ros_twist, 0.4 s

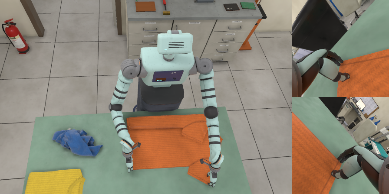R 551 -272 839, 0 0 -100, 100 -1 0, 35, tips 12 16 104, 18 63 105, 3 63 105. L 689 234 840, 0 0 -100, -100 1 0, 35, tips 13 -16 105, 18 -64 106, 3 -64 106. Base. Camera 843 -285 2289, -48 10 -87, 10 99 6

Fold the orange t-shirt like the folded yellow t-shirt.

right_twist: {linear: {x: -0.001, y: 0.001, z: -0.021}, angular: {x: 0.00, y: 0.00, z: 0.00}}
right_gripper: {position: 0.035}
right_thumb: {thumb_x: 0.000, thumb_y: 0.000, thumb_z: 0.000}
right_index: {index_x: 0.000, index_y: 0.000, index_z: 0.000}
right_middle: {middle_x: 0.000, middle_y: 0.000, middle_z: 0.000}
left_twist: {linear: {x: 0.000, y: 0.001, z: -0.021}, angular: {x: 0.00, y: 0.00, z: 0.00}}
left_gripper: {position: 0.036}
left_thumb: {thumb_x: 0.000, thumb_y: 0.000, thumb_z: 0.000}
left_index: {index_x: 0.000, index_y: 0.000, index_z: 0.000}
left_middle: {middle_x: 0.000, middle_y: 0.000, middle_z: 0.000}
cmd_vel: {linear: {x: 0.000, y: 0.000}, angular: {z: 0.000}}
